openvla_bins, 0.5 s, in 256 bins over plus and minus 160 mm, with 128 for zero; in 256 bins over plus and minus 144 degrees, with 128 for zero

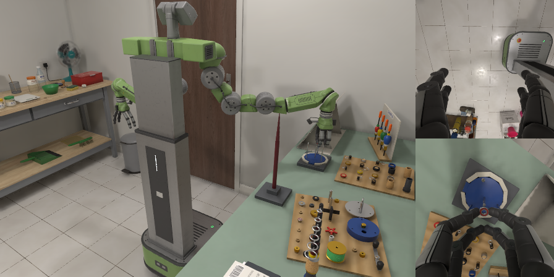R 602 25 1613, 3 91 41, 6 -41 91, 12, tips 18 -15 146, 18 14 146, -18 4 146, -18 -7 146. L -542 -98 1995, 3 91 41, 82 21 -52, 126, tips 18 74 147, 18 -74 147, -18 -74 147, -18 74 147. Base. Camera 820, -3 -91 -41

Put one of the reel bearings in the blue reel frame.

122 132 131 128 128 128 0 128 128 128 128 128 128 128 128 128 128 128 128 128 128 128 128 128 128 255 128 128 128 128 128 128 128 128 128 128 128 128 128 128 128
